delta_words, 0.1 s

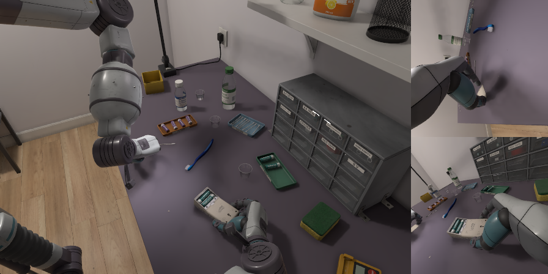R 40 687 460, -58 62 53, 67 0 74, 38, tips 24 17 153, 23 95 155, 9 56 78. L -254 684 709, -42 76 50, -77 0 -64, 19, tips 21 -32 153, 22 -88 155, 9 -54 93. Camera 703, -2 65 76, 100 3 0

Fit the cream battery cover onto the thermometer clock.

R down 3 tipaway 0 close 15t502536492i504468492m500500500 L left 2 down 2 tipaway 0 close 14t500494500i502510500m500499500
